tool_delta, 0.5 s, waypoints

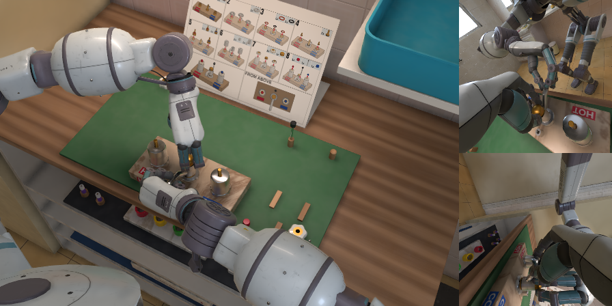R -145 933 608, 8 64 76, -94 -20 27, 7, tips 22 44 153, 29 74 155, 6 68 152. L -107 932 684, 3 100 0, -32 1 95, 15, tips 20 -40 153, 36 -79 155, 7 -71 152. Base. Camera 1043, -1 80 60, 100 1 0

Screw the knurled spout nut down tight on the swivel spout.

R500500500500500500493t503518494i500483494m500499499 L503497498500501581485t501476491i495519494m501501499 B500500500
